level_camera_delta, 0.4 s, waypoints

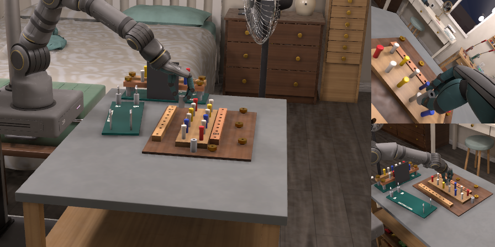R 0 546 1730, 8 100 0, 100 -8 -2, 11, tips 13 27 104, 18 52 106, 3 49 106. Base. Camera 662, 1 34 94, 100 -2 0

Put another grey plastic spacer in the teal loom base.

R386495497500468502489t501507498i500494498m500498499 B500500500
